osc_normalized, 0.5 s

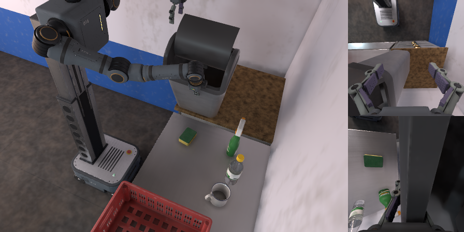R 647 68 301, 1 45 -89, 1 89 45, 5. L 404 338 497, 0 0 -100, 0 100 0, 106. Camera 860 -841 1161, -22 62 -75, 92 39 5

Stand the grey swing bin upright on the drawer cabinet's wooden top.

[-0.001, 0.001, -0.002, 0.001, -0.001, 0.002, -0.31, -0.001, 0.001, 0.000, 0.000, 0.000, 0.000, -1.00]
